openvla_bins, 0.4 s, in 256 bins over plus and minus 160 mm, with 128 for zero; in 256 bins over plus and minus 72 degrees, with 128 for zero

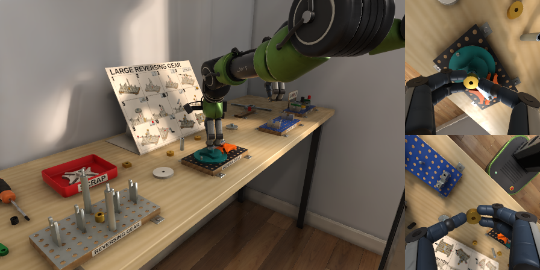R 254 -126 998, -2 94 35, 12 35 -93, 16, tips 0 -17 129, 12 16 130, -12 17 131. L 25 26 829, -3 94 34, -17 -34 92, 17, tips 0 17 128, 12 -17 130, -12 -17 130. Base. Camera 1177, 2 -94 -35

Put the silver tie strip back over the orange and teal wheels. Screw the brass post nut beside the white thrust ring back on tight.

128 128 128 128 128 128 3 128 128 128 128 128 128 128 128 128 127 132 130 129 128 127 5 128 128 128 128 128 128 128 128 128 128 128 128
